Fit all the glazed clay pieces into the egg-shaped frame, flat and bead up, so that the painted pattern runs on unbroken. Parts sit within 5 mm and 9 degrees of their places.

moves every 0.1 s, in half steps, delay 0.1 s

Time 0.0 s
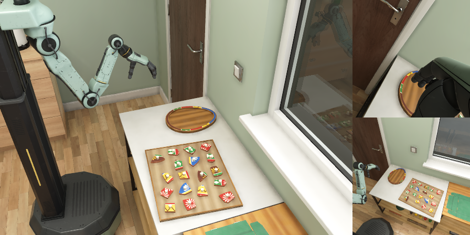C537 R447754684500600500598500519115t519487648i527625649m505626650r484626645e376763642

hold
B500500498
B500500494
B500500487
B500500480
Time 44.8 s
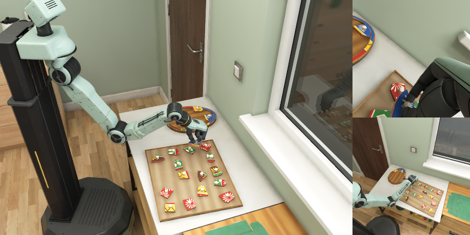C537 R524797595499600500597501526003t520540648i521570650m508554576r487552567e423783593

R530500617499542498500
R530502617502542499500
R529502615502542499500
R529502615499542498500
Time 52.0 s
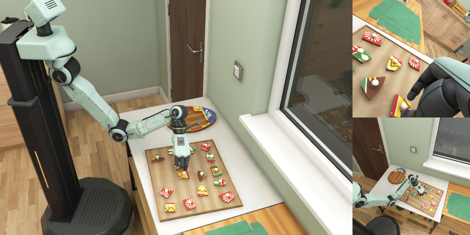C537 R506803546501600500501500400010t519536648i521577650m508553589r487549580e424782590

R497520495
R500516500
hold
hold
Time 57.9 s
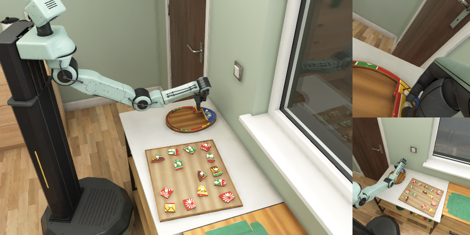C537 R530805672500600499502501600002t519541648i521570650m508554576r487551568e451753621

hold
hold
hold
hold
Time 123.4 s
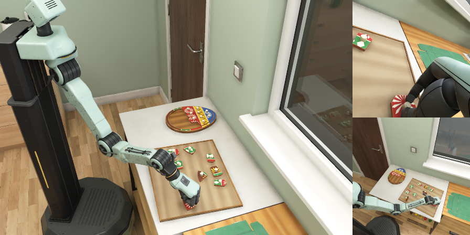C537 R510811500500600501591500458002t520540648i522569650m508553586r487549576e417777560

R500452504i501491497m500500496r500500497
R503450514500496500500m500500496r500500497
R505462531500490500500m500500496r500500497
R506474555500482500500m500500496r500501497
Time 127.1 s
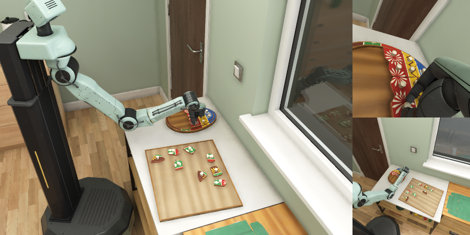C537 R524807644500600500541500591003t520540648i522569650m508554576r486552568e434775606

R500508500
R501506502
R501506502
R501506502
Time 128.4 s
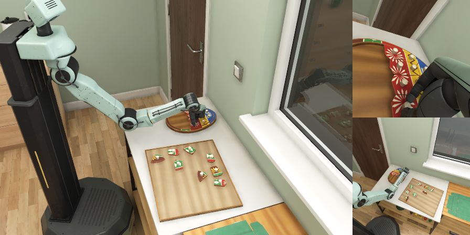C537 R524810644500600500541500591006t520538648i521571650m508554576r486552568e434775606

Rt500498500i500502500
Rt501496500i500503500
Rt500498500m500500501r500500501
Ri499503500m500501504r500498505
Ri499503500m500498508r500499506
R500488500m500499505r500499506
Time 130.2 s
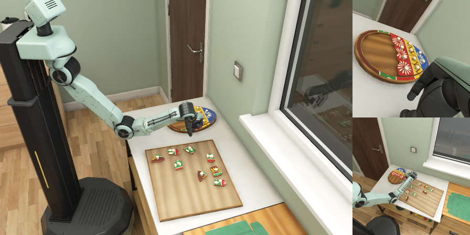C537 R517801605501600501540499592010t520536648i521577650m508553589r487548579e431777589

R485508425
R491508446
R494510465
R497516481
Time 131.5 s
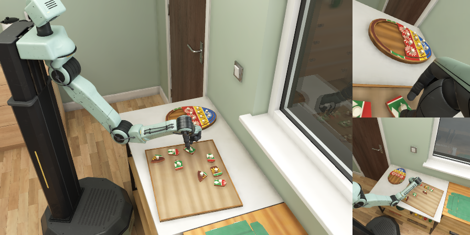C537 R514807591500600500540500592010t520536648i521577650m508553589r487548579e429777583

R500508500
R500510500
R500510500
R500510500
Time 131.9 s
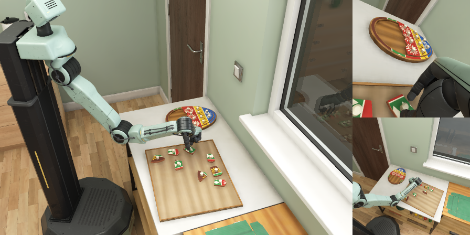C537 R515809591500600500540500592010t520536648i521577650m508553589r487548579e429778583

R500510500
R500510500
R500508500
hold
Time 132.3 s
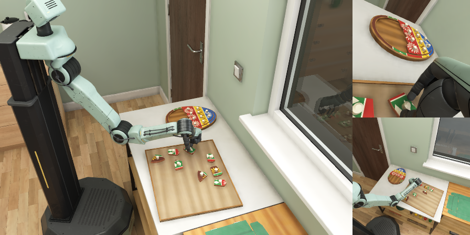C537 R515811591500600500540500592010t520536648i521577650m508553589r487548579e428778583

hold
Ri500499500
Rt499503500i500495500
Rt500504500i501494500
Ri501494500
Rt500503500i501494500
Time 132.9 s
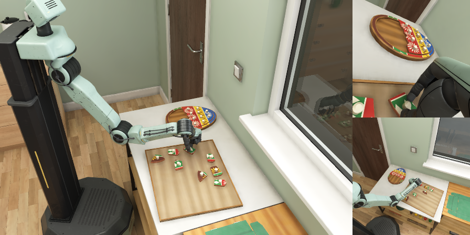C537 R515811591500600500540500592005t520538648i521572650m508553589r487548579e428778583

Rt500500501i500499500
Rt500502499i500496498
Rt500507498i501493497m500500497r500500497
Rt501510497i502490497m500499496r500500496
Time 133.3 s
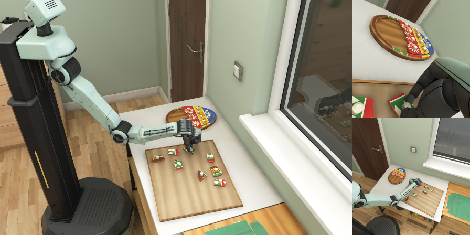C537 R515811591500600500540500592004t520539649i521570650m508553589r487548579e428778583

R500484500
R500460500m500500496r500500497
R500450509500506500500t501510497i501491497m500500496r500500497
R496456520500514500500m500500496r500500497
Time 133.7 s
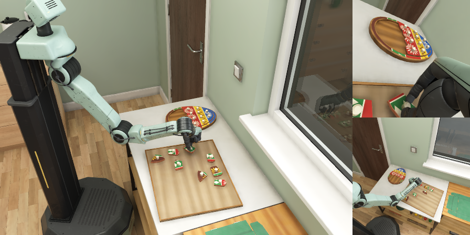C537 R515806591500600500540500591002t520540648i522569650m508552584r487548574e429777583

R492468542500526500500m500500496r500501497
R490476565500540500500m500500496r500501497
R487482585500552500500
R484486598500560500500m500501497r500501497
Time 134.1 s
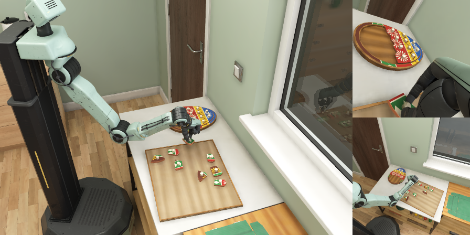C537 R513799602500600500561500579002t520540648i522569650m508552579r487549570e423783591

R482490603500564500500
R484494602502564499500
R484496602502562499500m500501499r500502499
R485498599500562500500
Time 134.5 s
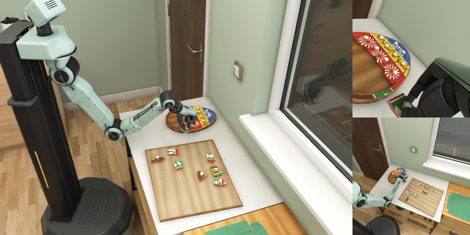C537 R509797625500600500591500541002t520540648i522569650m508553577r487550568e413789605

R484498598500562500500
R484502598500562500500
R484504598500562500500
R485506599500562500500
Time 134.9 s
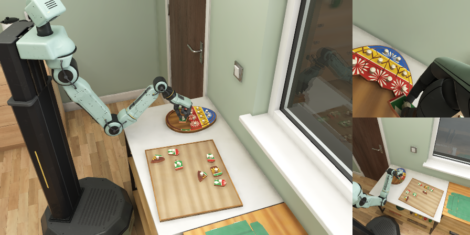C537 R506797646500600500600500495003t520540648i522569650m509554576r487552567e410788619

R485508599500562500500
R484508598500562500500
R487508589500556500500
R490510574500546500500
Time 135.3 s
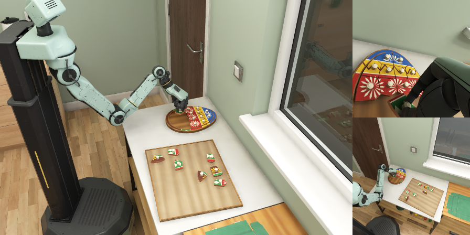C537 R502799668500600500587500450003t520540648i522569650m509554576r487552567e414781636

R492514551500532500500
R495520530500520500500
R498532510
R499538503
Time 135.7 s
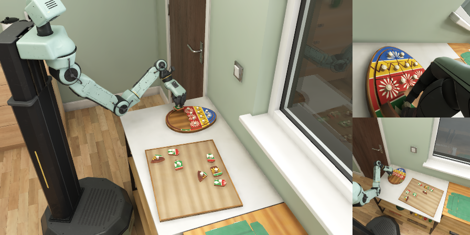C537 R501803678500600499574499432003t520540648i522569650m509554576r487552567e415778642

R500524500
hold
hold
R499500498
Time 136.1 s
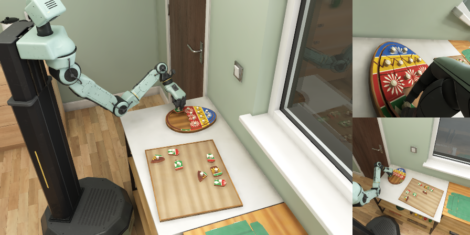C537 R501807678500600500574500433003t520540648i522569650m509554576r487552567e415778642

R499500498500502500500
R500502500500504500500
R500504500500504500500
R500506500
R500506500
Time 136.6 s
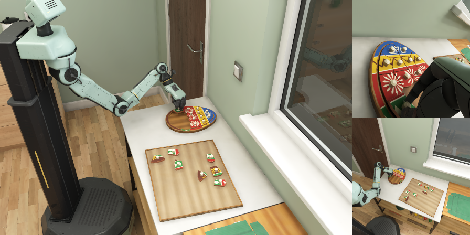C537 R501808678500600500572500431003t520540648i522569650m509554576r487552567e415778642

R500508500
R502508499
R502508499
hold
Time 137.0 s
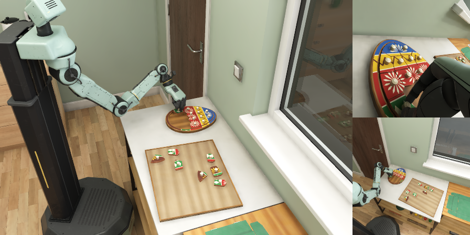C537 R501810678500600500572500431003t520540648i522569650m509554576r487552567e415778642

hold
Rt502509498i501492498
Rt501504499i501496499
Rt500499500i500500499
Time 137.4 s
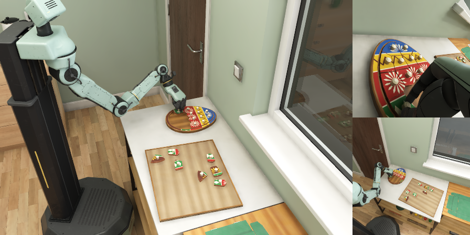C537 R501810678500600500572500431003t520540648i521569650m509554576r487552567e414778642

Ri500501500
hold
Rt500499500i500501500
Rt500498500i500502500
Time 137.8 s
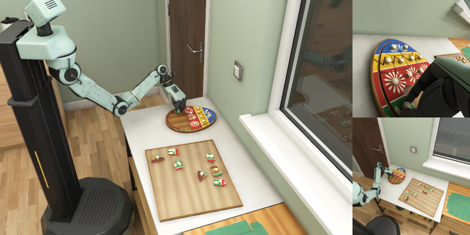C537 R501810678500600500572500431006t519538648i521571650m509554576r487552567e414778642

Rt500496500i499504500
Rt500497500m500500501r500499501
Rt500499500i499504500m500498504r500498506
Rt500501500m500496506r500497508
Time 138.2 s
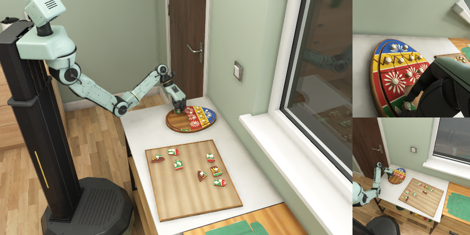C537 R501810678500600500572500431011t519535648i521574650m509554577r487551568e414778642

R500488500m499500506r500497508
R500472500m500500504r500499506
R503464492m500500503r500500504
R506468481m500500503
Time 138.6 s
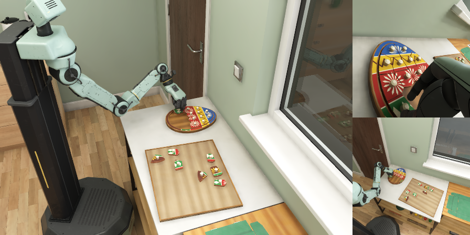C537 R501806678500600500572500431010t519536648i521577650m508552584r487548578e415778642

R516476461
R523482439m500500503
R530486418m500500503
R536488403500502500500
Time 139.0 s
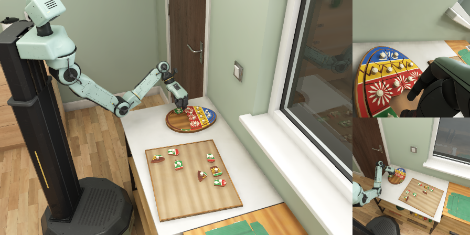C537 R505801667500600500572500431010t519536648i521577650m508552587r487549579e418779637

R539490395m500501502
R541492394
R541494394500502500500
R541496394
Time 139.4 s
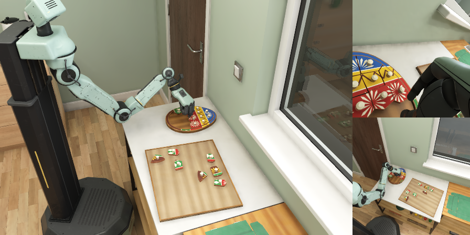C537 R514799645500600500572500430010t519536648i521577650m508553589r487549579e421780626

R541498394
R540498393499502498500
R539500395
R541502394
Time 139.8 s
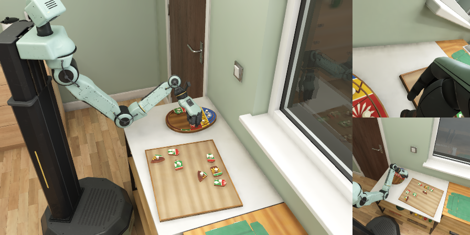C537 R523799621500600500571501429010t519536648i521577650m508553589r487549579e426780616

R541504394
R539506395499502498500
R539508395
R541508394499502498500
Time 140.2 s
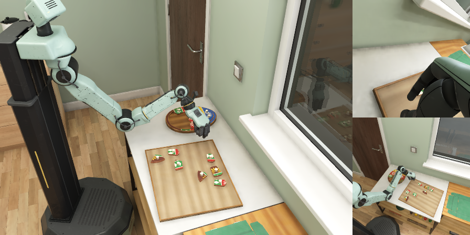C537 R532800598500600500570501429010t519536648i521577650m508553589r487549579e430778606

R536508406
R529508420
R522508442
R515510463
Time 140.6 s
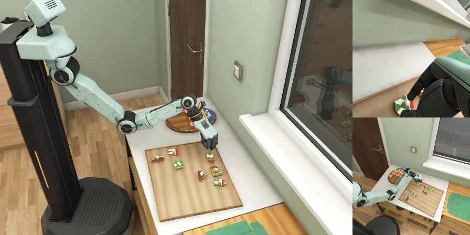C537 R539802578500600501570501428010t519536648i521577650m508553589r487549579e435775598

R507516483
R502520495
R499518503
hold
